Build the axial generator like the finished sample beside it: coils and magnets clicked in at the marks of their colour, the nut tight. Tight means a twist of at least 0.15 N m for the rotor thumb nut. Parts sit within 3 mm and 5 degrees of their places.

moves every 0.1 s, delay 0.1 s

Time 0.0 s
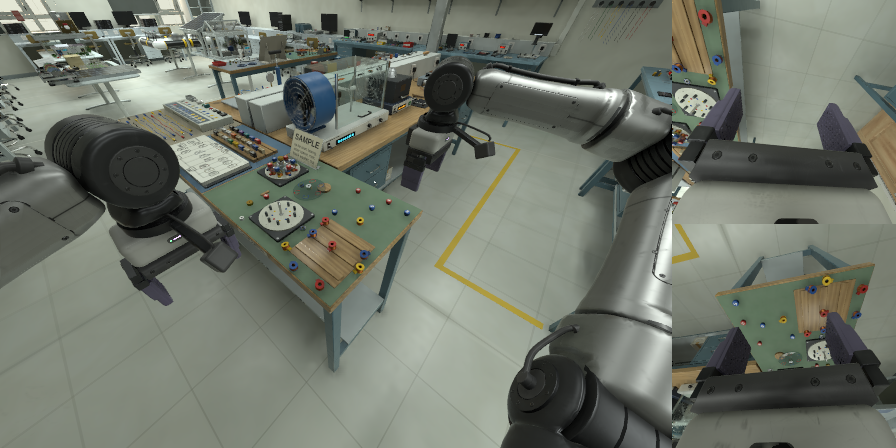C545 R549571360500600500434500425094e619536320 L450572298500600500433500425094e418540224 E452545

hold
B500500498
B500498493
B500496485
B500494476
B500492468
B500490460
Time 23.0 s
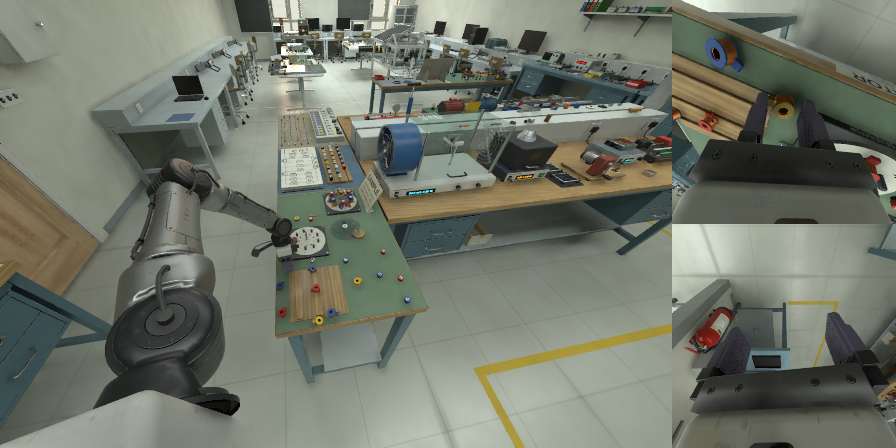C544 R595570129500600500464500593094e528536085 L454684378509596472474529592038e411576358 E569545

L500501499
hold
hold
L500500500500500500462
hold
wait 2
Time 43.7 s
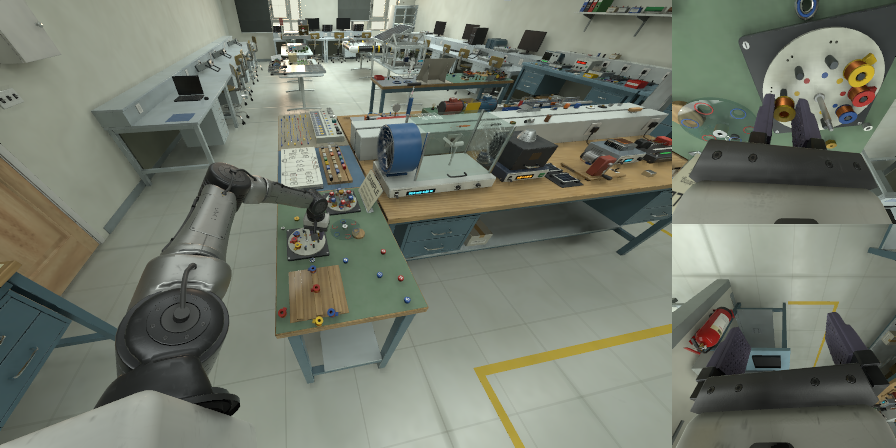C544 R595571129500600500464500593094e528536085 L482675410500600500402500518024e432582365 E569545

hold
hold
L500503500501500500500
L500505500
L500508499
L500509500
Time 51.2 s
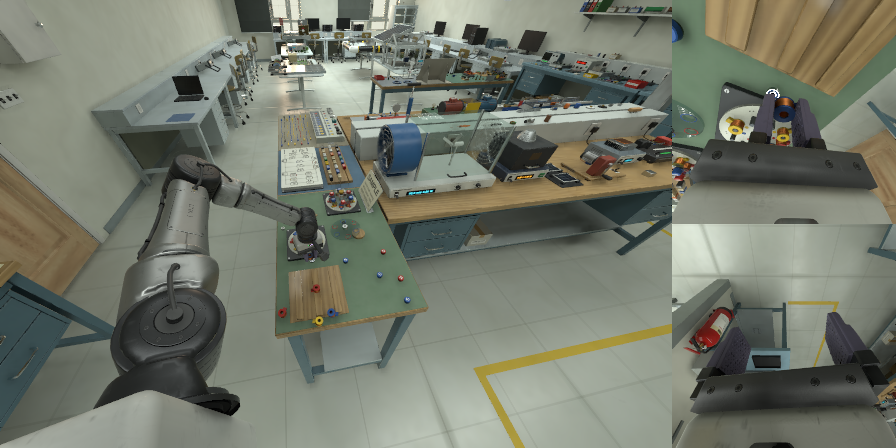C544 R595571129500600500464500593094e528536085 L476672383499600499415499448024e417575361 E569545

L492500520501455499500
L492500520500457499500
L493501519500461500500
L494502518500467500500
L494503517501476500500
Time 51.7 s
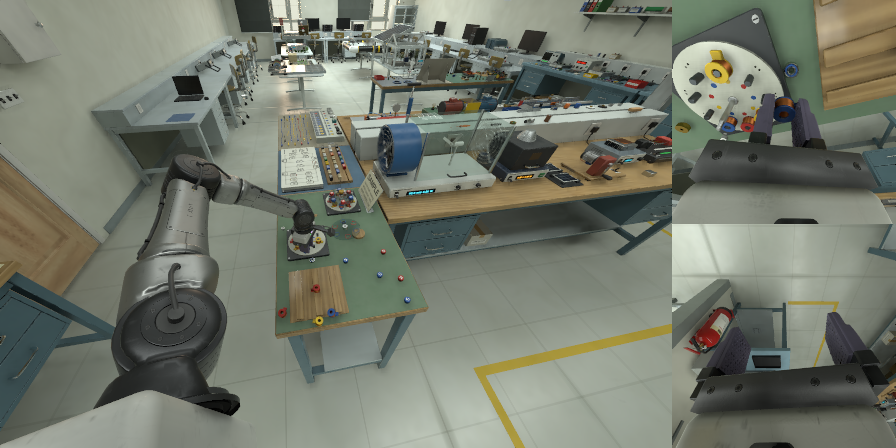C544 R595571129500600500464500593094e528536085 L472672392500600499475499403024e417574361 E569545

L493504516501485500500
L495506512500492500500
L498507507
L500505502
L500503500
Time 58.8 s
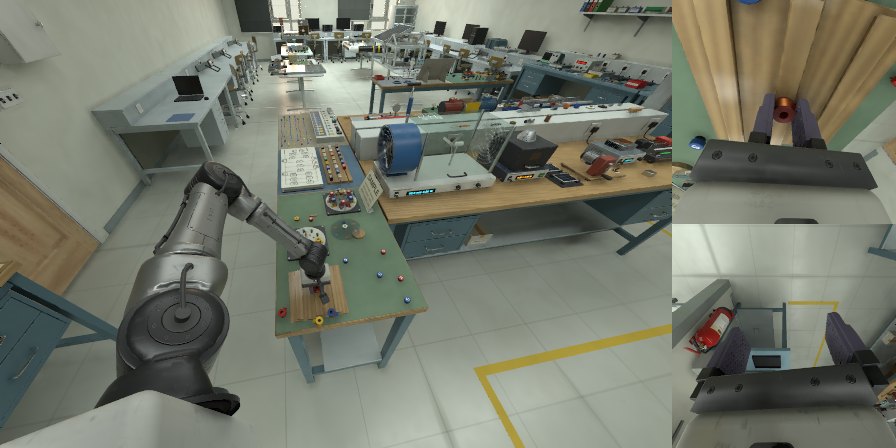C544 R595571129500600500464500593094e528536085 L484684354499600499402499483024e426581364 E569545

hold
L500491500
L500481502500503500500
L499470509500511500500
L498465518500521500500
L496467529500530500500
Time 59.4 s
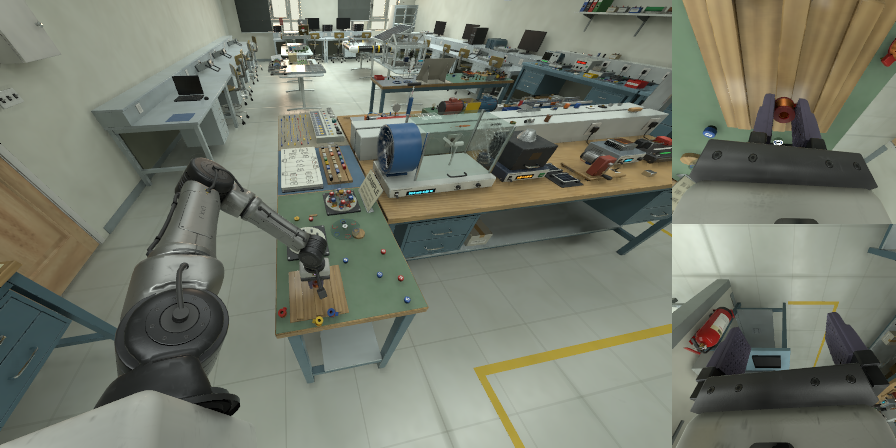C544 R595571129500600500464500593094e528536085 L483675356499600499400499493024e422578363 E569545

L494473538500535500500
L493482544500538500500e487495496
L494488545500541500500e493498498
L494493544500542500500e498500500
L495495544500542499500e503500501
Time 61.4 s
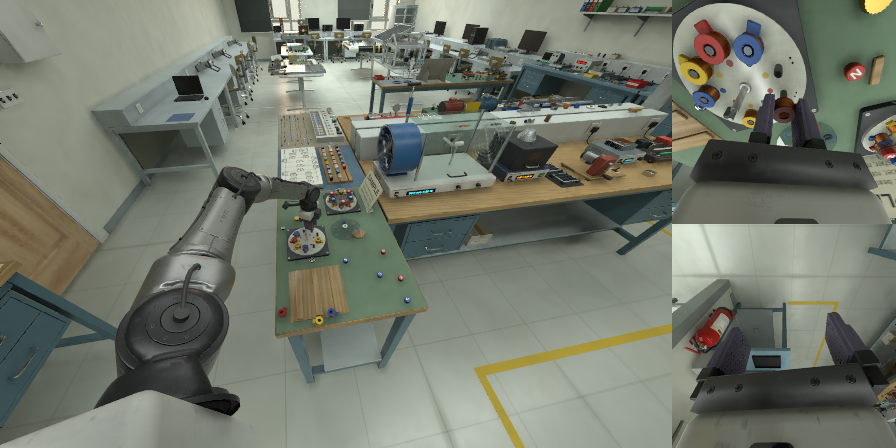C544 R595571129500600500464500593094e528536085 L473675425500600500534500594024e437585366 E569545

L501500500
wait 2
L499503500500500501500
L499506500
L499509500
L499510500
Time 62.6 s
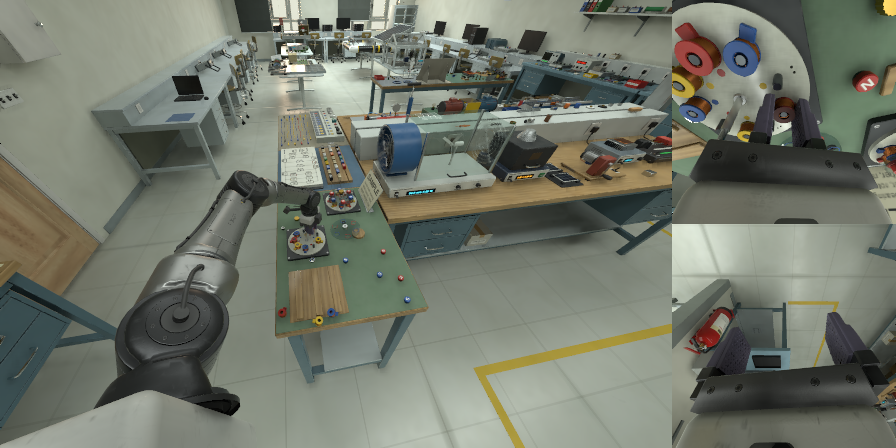C544 R595571129500600500464500593094e528536085 L473682424499600500534500594024e441588366 E569545

L499510500
L499513500
L499514500501500501500
L499514500
hold
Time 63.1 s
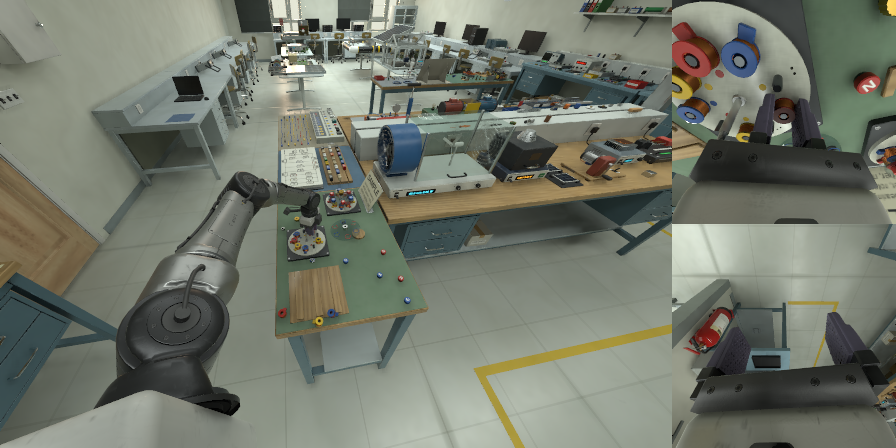C544 R595571129500600500464500593094e528537084 L473682424499600500534500594024e442589366 E569545

hold
L499507500500500501510
L499501500
L499500500
L499499500
hold
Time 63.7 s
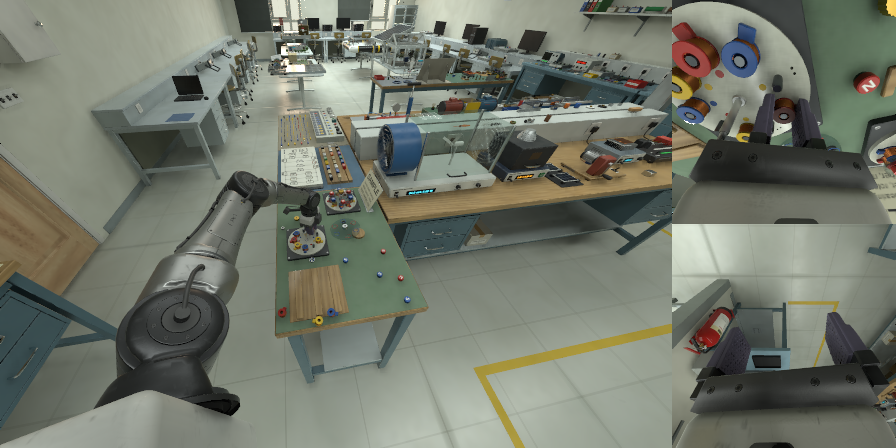C544 R595570129500600500464500593094e528536085 L473682424499600500534500594029e441588366 E569545

hold
L501500500
hold
hold
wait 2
Le497503499
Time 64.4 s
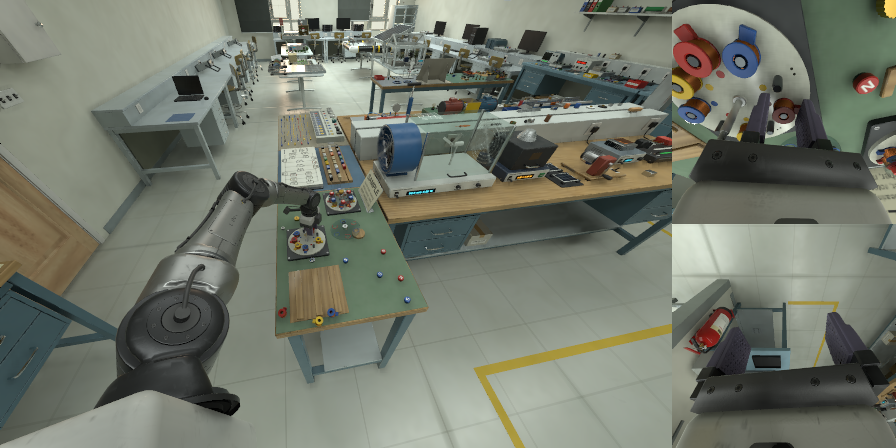C544 R595570129500600500464500593094e528536085 L473682424499600500534500594034e441588366 E569545

hold
Le494507498
hold
Le493509497
hold
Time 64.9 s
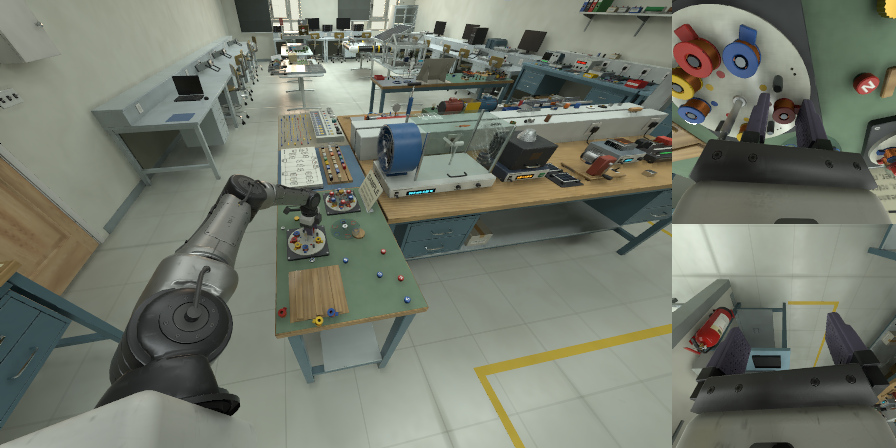C544 R595570129500600500464500593094e528536085 L473682424498600500534501594034e440591365 E569545

Le495508498
hold
Le495509497
hold
Le495510497
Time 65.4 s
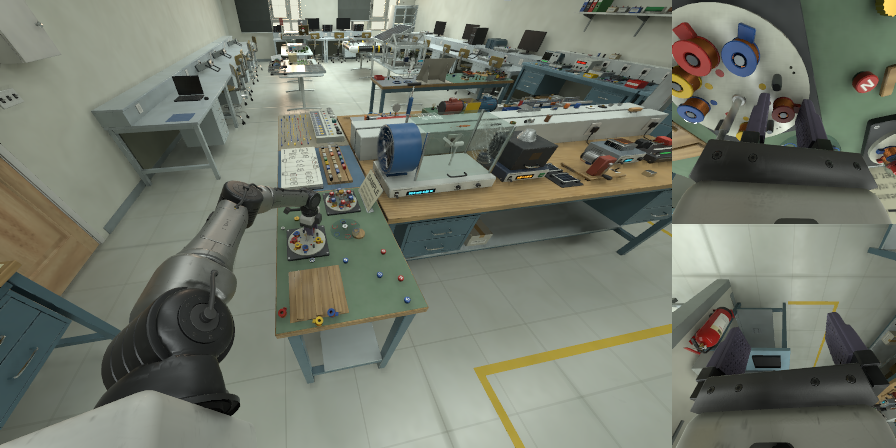C544 R595571129500600500464500593094e528537085 L473682424499600500534501594034e437594364 E569545

Le495510497
Le495511496
L501500500e496510496
Le497511496
Le497512496
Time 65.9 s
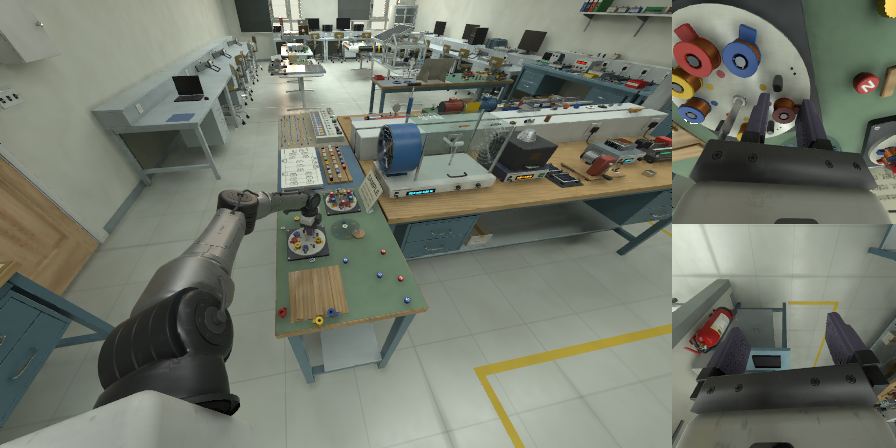C544 R595571129500600500464500593094e528536085 L473682424499600500534500594034e435599362 E569545

Le497513495
Le497514495
Le498515494
Le499516494
Le500516493
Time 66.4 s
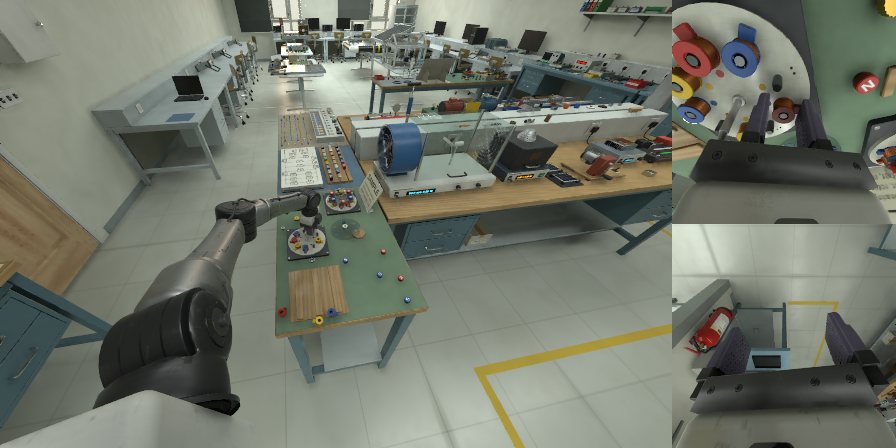C544 R595571129500600500464500593094e528537085 L473682424499600500534501594034e433606360 E569545

Le501517493
Le502518492
Le503519492
L500500500500500500510e505519492
L500494500e501511495
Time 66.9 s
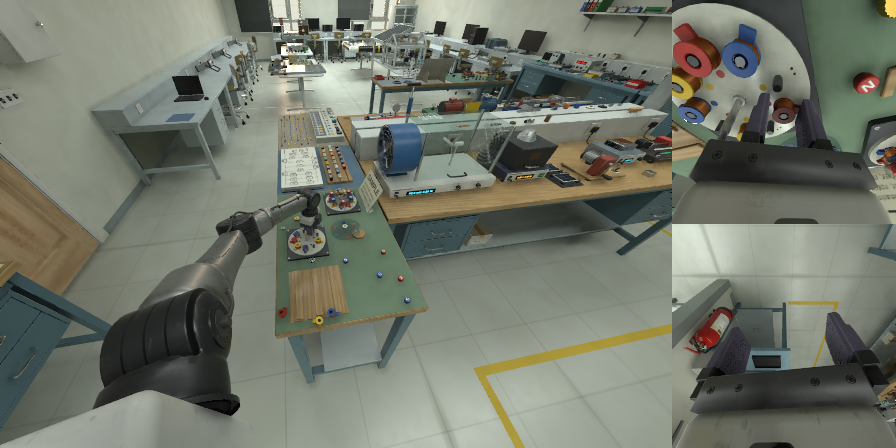C544 R595571129500600500464500593094e528536085 L473682424499600500534501594034e434615356 E569545

L501485500e496500499
L500469501
L500455500
L498459488500492500500e472478503
L496476471499482500500e464489494
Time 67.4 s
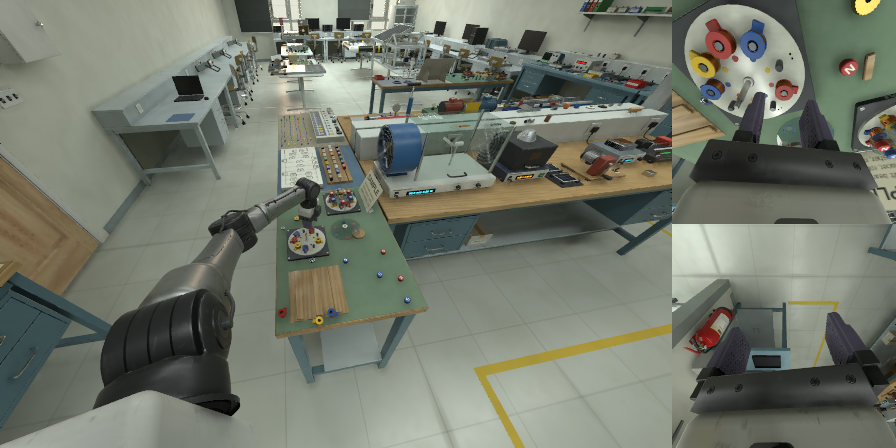C544 R595571129500600500464500593094e528536085 L473668424499600500533500594044e430613356 E569545

L493491457498473500500
L492496453498467499500
L491497454498462499500
L491499455497459499500
L492500456497458499500
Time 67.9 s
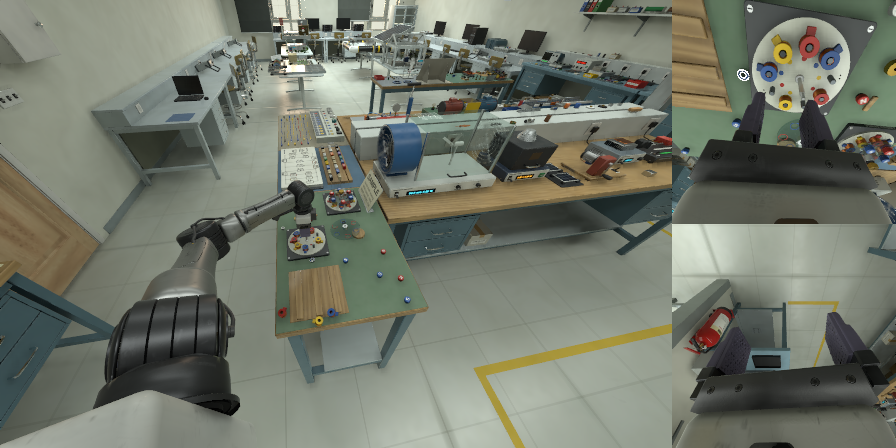C544 R595570129500600500464500593094e528536085 L470662403500600498481502598044e413614348 E569545

L493501458498457499500
L493501460498456498500e483525468
L493501461498456498500e482518470
L493501462499457498500e478509473
L493501462499457498500e480511471
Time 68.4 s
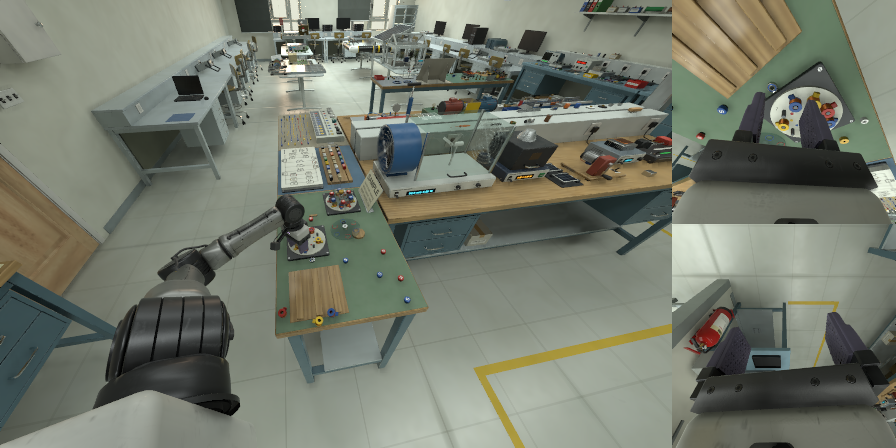C544 R595571129500600500464500593094e528536085 L466663383505600497419506558044e403627333 E569545

L493501462499456498500e480508471
L493502462499456498500e484512468
L493502463500456498500e483507469
L493503463501456498500e486512465
L493504462501457498500e491516461
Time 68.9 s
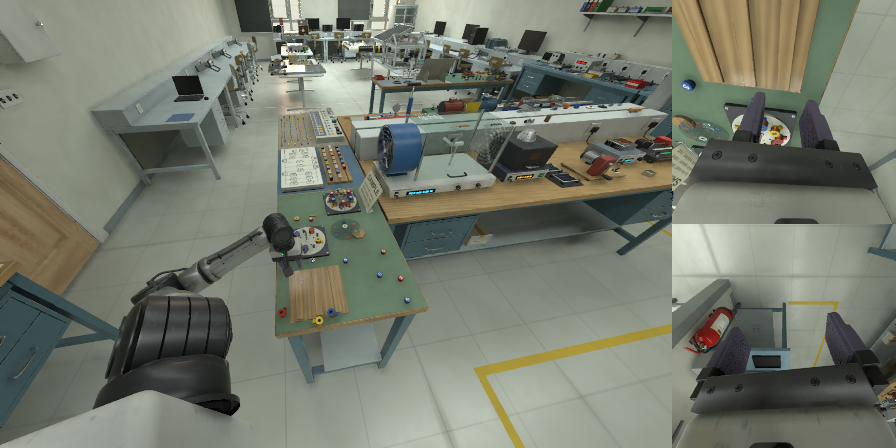C544 R595571129500600500464500593094e528537085 L462663364509600503402509485044e393632317 E569545

L492506461501458498500e495519457
L492507459501459498500e498520453
L491509459501460499500e499518451
L492513460501463499500e501516450
L493517463501468500500e503513450
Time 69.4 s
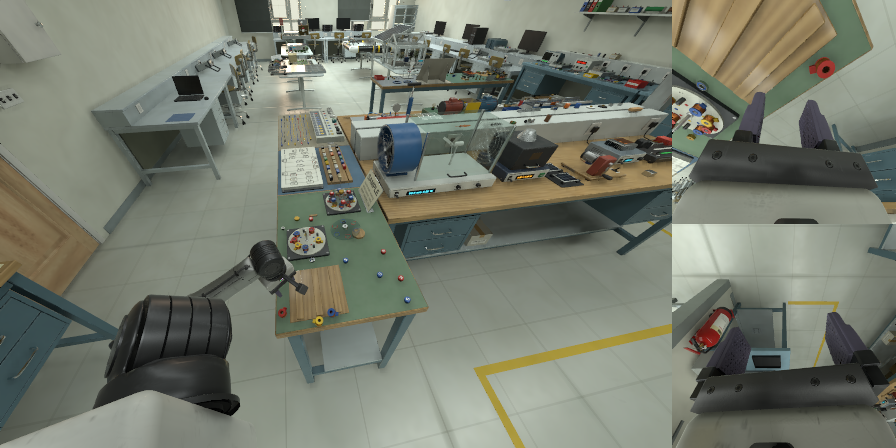C544 R595571129500600500464500593094e528536085 L458666343507599512437513424044e391641295 E569545

L494521469501474500500e506512453
L495523478501481500500
L497522487500488500500
L498518494
L500512499
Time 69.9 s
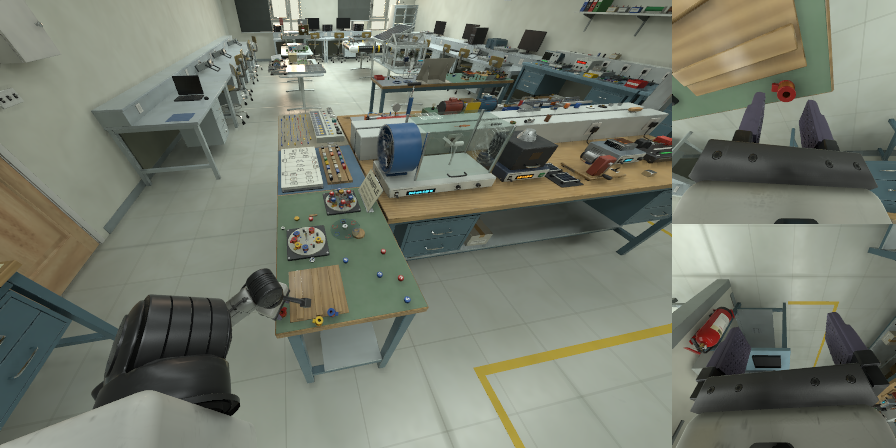C545 R595571129500600500464500593094e528536085 L456677331502599514468514406044e393646274 E569545

L499506501
hold
L500500500
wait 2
L501492499500500500489
L503485498501503500500
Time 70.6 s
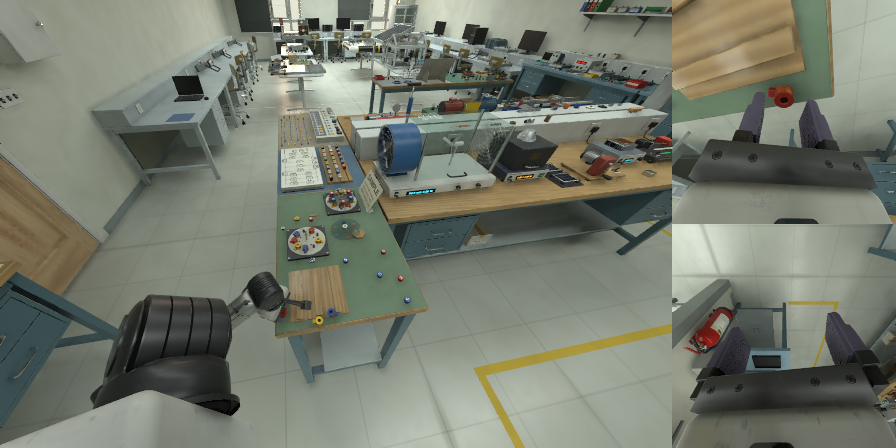C544 R595571129500600500464500593094e528536085 L456679331502599514468514406044e394646272 E569545

L516483500502512499500
L530487502502523498500e501499532
L541492504503533497500e501497543
L543496503504539496500
L543499502503542495500
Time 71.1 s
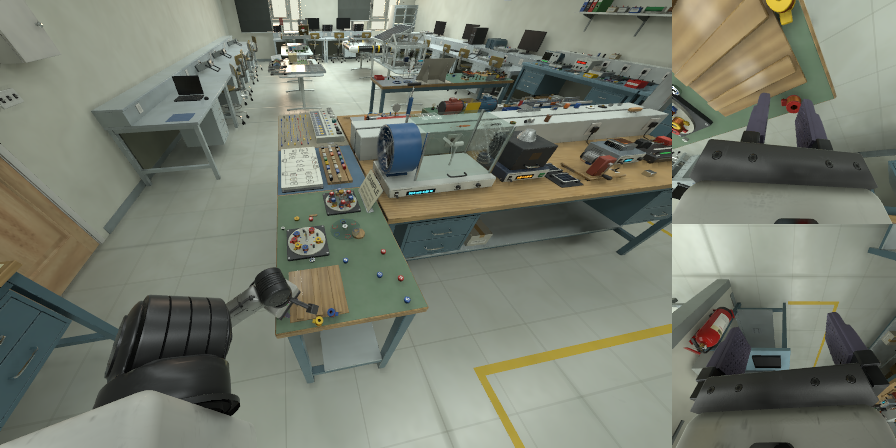C544 R595571129500600500464500593094e528536085 L466673331509598516443518420033e394646283 E569545

L542500501502541495500
L541500502502537495500
L537502501501531496500
L533505500501522497500
L527507501500514497500e517502522
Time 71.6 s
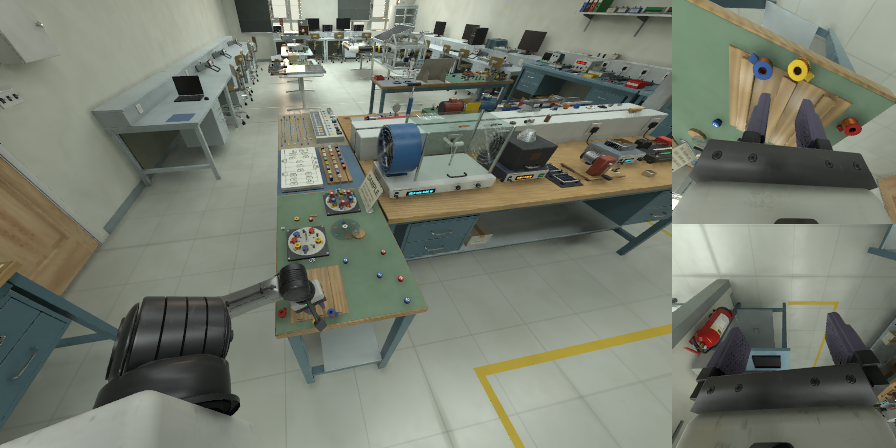C544 R595571129500600500464500593094e528536085 L487673332525596509408526473033e399644304 E569545

L518508501500507498500
L509508501
L503506500
L501503499
hold
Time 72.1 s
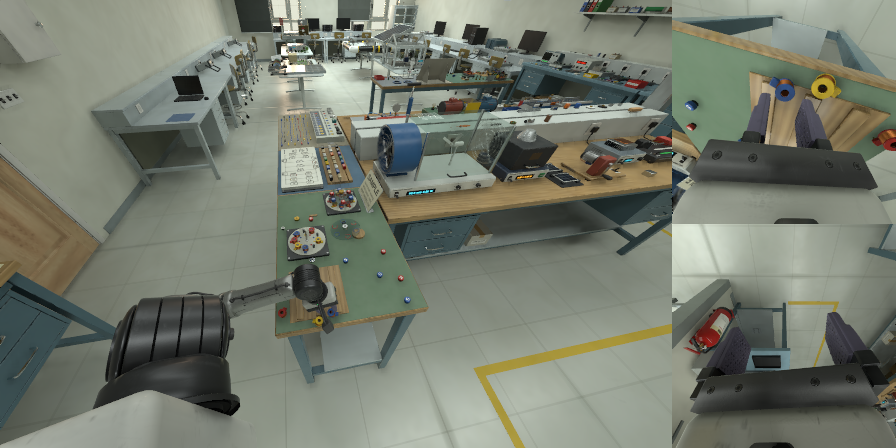C544 R595571129500600500464500593094e528536085 L495677333528596506405529485033e404645310 E569545

hold
hold
L501502498501505501500
L502503497503510502500
L502505497506514502500
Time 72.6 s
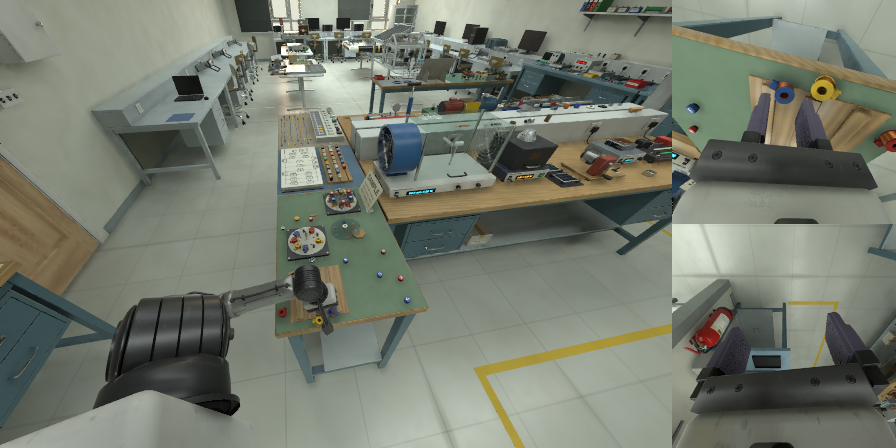C544 R595571129500600500464500593094e528536085 L496677332528596506405528489033e404645311 E569545

L502506498507517502500
L502510499507517502500
L503511500506515502500
L504512501504509501500
L503510501
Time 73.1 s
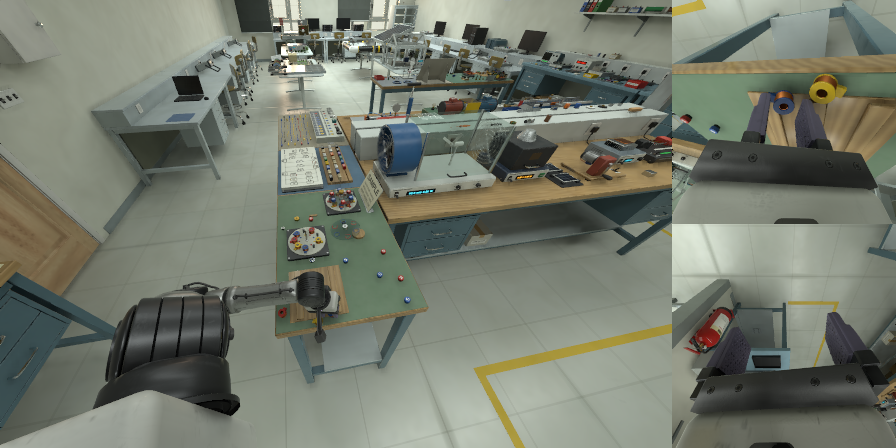C544 R595571129500600500464500593094e528536085 L497682331526596509405524518033e404641316 E569545

L502506500
hold
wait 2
L500500500500500500467
hold
hold
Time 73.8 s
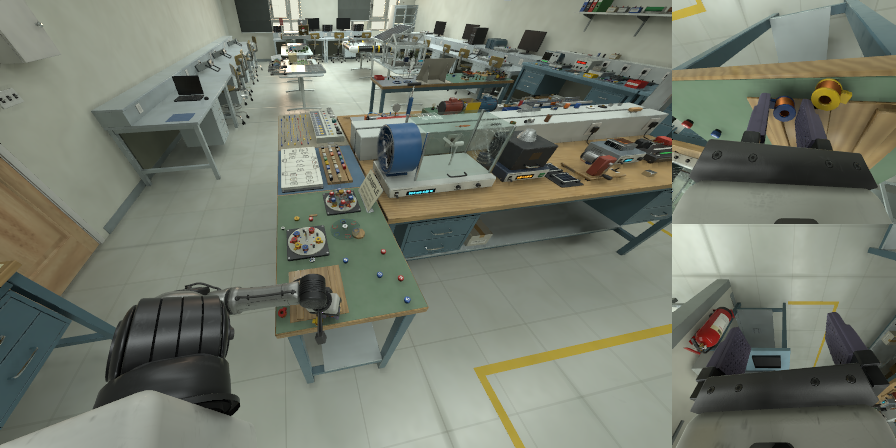C544 R595571129500600500464500593094e528536085 L498684332527596510405524519033e404642316 E569545

hold
hold
hold
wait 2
L500492501
L499483503500499501500
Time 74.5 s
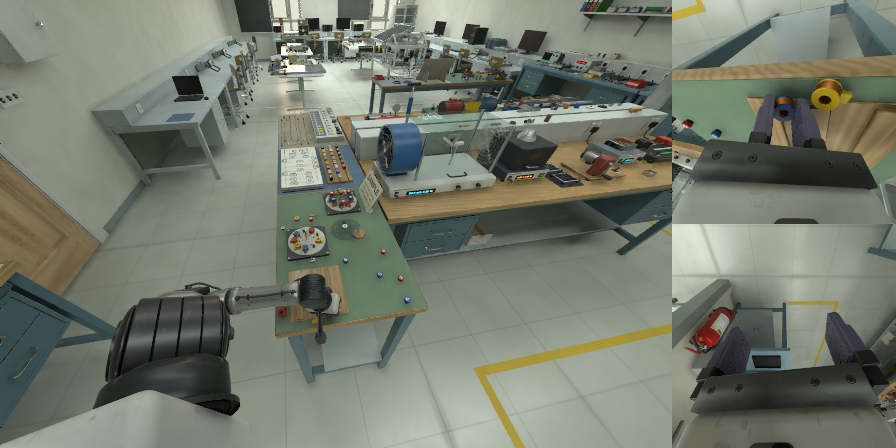C544 R595571129500600500464500593094e528536085 L498684332526596509405524519024e404642316 E569545

L497476517499496501500
L494474532499493502500
L491478548498490504500
L489485557498488505500
L488492562497485506500e509487523
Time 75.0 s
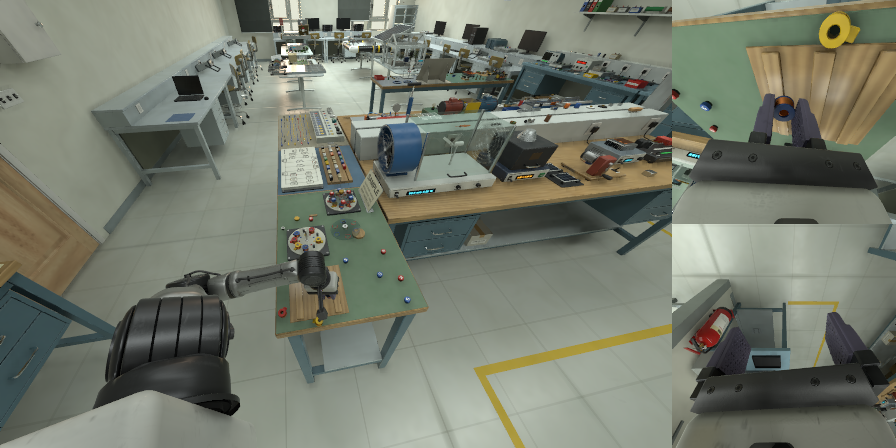C544 R595571129500600500464500593094e528536085 L495673346521597510403521508024e405638323 E569545

L488495562497483506500e511488522
L488497562497483506500
L488498561496483505500
L488500560496483505500
L488500561496483505500
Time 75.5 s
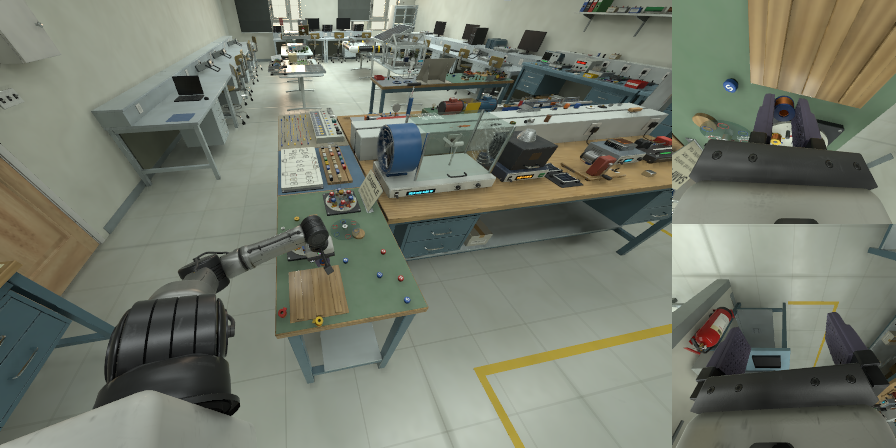C544 R595571129500600500464500593094e528537085 L488671377509599507403511478024e412633334 E569545

L488501561496484505500
L488502559496485504500
L489503554497488503500
L491504548497490502500
L493505540498494502500
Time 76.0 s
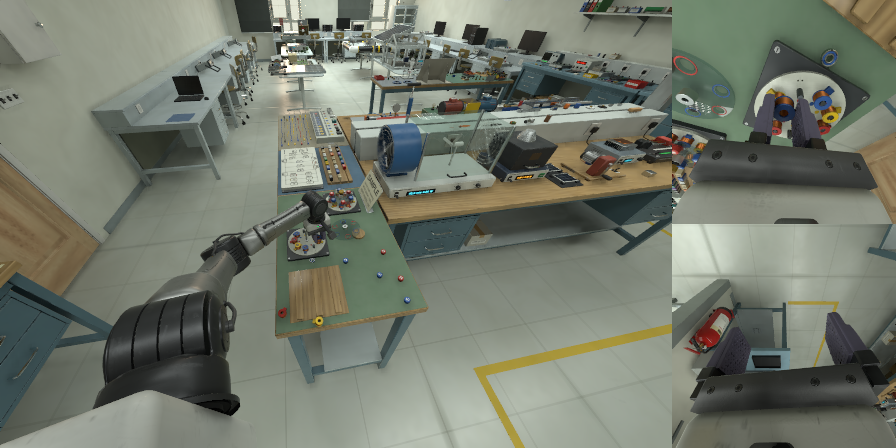C544 R595571129500600500464500593094e528537085 L482672407502600501411502454024e424627346 E569545

L495506531499496501500
L497507520
L498508510
L499506503
L500503501
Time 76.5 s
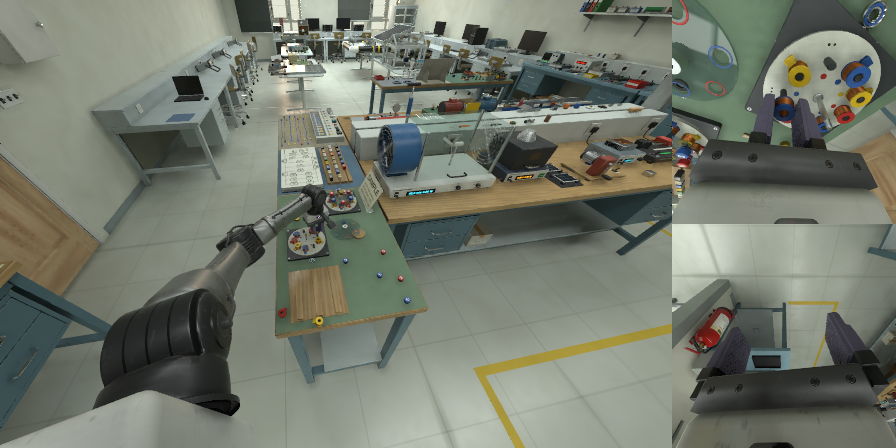C544 R595571129500600500464500593094e528537085 L480675418501600499414500449024e434623351 E569545

hold
hold
hold
L500503500
L500506500
L500508500
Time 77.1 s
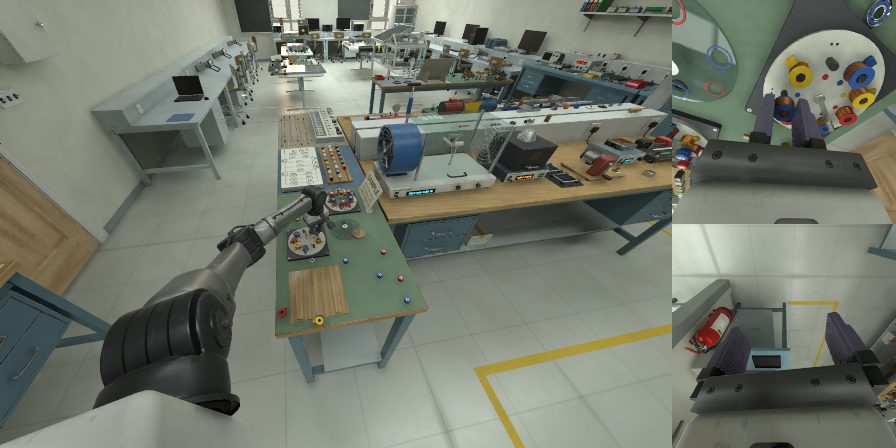C544 R595571129500600500464500593094e528537085 L480676419501600499414500449024e435623351 E569545

L500509500
L500510500
L500510500
L500508500
L500506500
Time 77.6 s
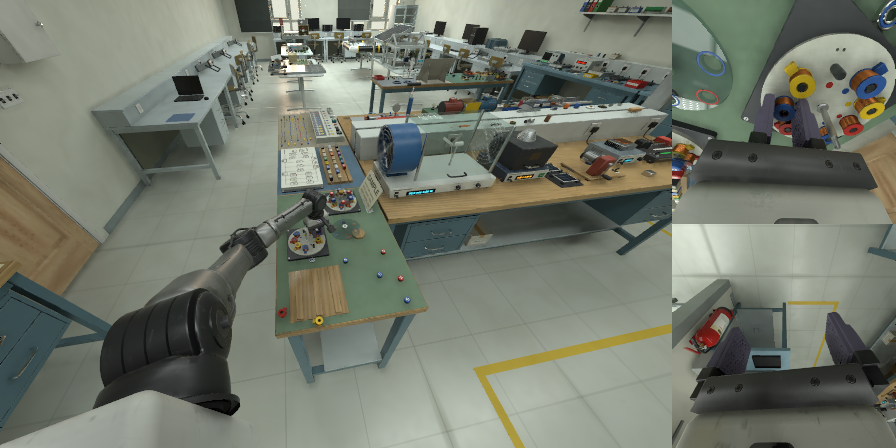C544 R595571129500600500464500593094e528537085 L480681419501600499414500449024e436625351 E569545

L500507500
L500510500
L500513500
L500516500
hold
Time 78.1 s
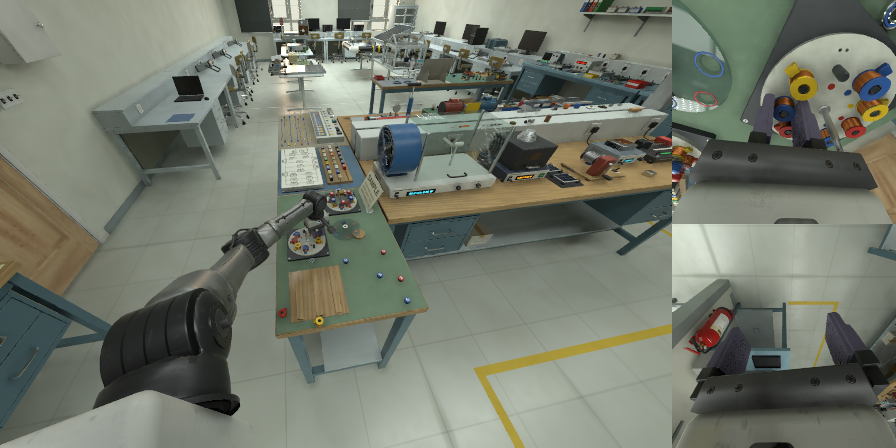C544 R595571129500600500464500593094e528537084 L480682419501600499414500449025e437625350 E569545

hold
hold
L500508498
L501505498
L501504498
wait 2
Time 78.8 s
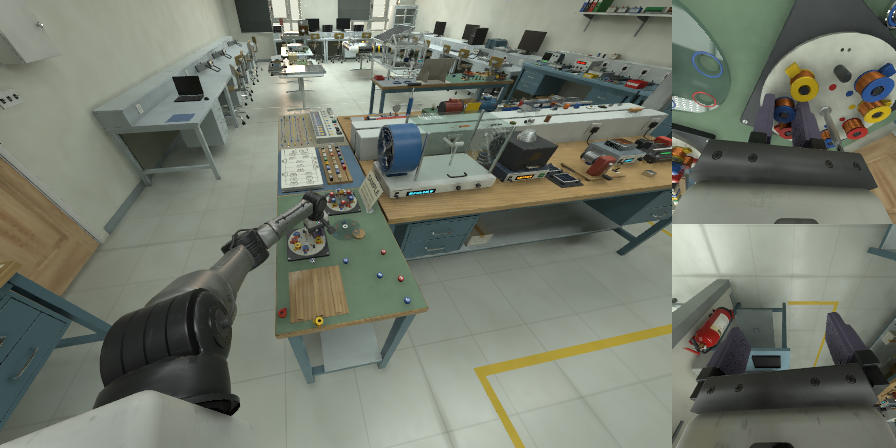C544 R595571129500600500464500593094e528537084 L480682419501600500414500449024e437626350 E569545

L501507498
L501510498
L501514498
L501517498
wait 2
L500515498
L501513498
L501516499
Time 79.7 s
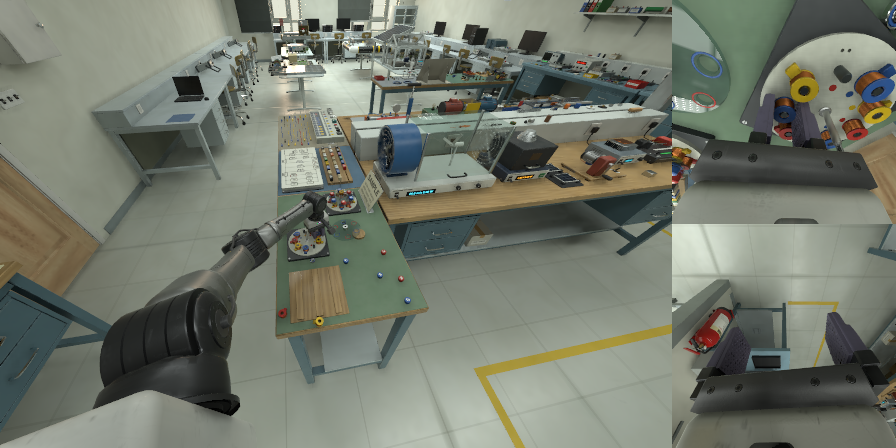C544 R595571129500600500464500593094e528537084 L480682419501600500414501449024e437626350 E569545

L501519499
L501520499
hold
hold
L501510499500500501510
L501502499
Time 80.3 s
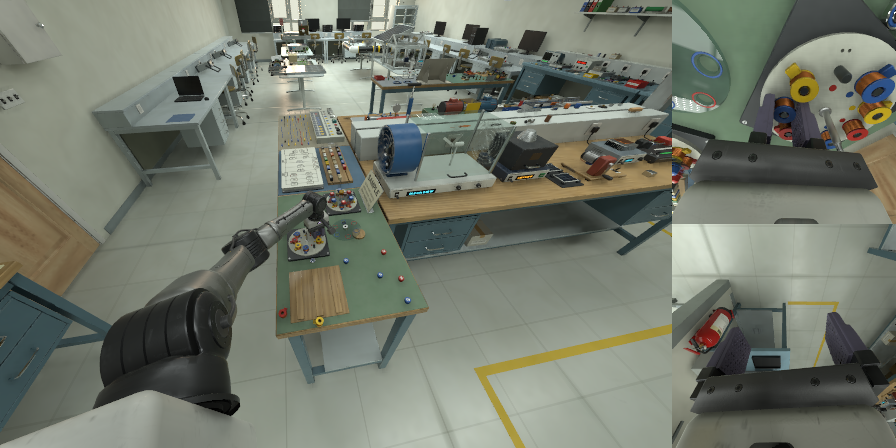C544 R595571129500600500464500593094e528537084 L480682419501600499414501449024e437626350 E569545

L501500499
L501500499
hold
hold
hold
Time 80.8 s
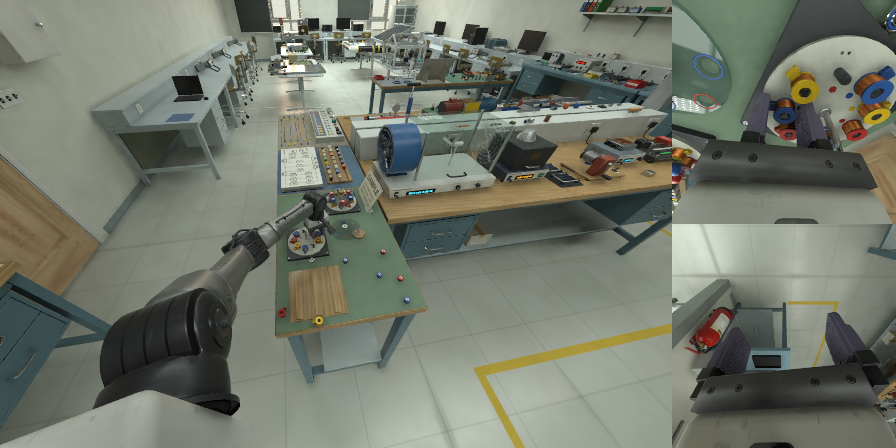C544 R595571129500600500464500593094e528536085 L480682419500600499414500449034e437626350 E569545

hold
L500492500500500500510
L500481499
L500467493500502500500e482489503
L501459482499504501500
L503462464499506502500
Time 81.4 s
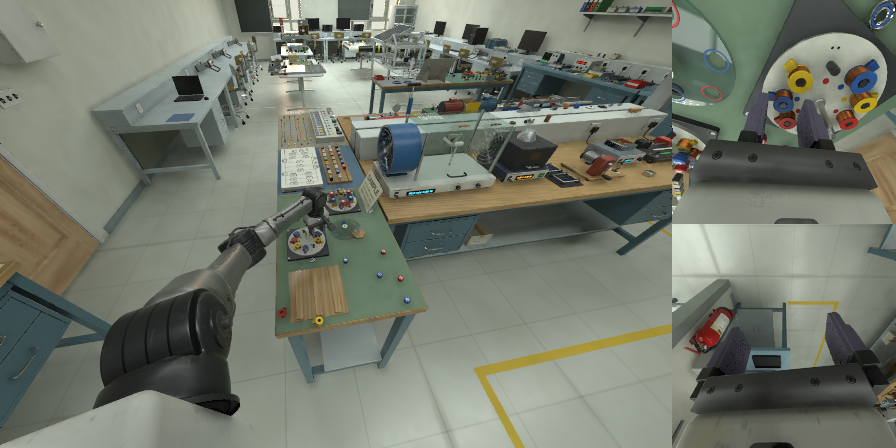C544 R595571129500600500464500593094e528537085 L480675418500600499413500450042e434624351 E569545

L505471448499508503500
L505481436499510503500e467502487
L505487434499511503500e467493491
L505493434499512504500e470483497
L505496434499513504500e476478501
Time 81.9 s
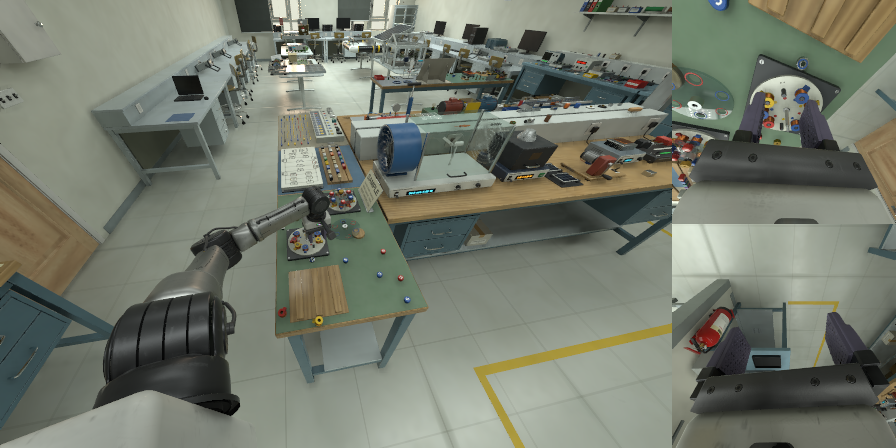C545 R595571129500600500464500593094e528536085 L483661392496600499407496463044e417621347 E569545

L506500432499513504500e483481502
L506501432499513504500e491490501
L506504433499513504500e498488506
L505507433499513504500e504488509
L505511434499512504500
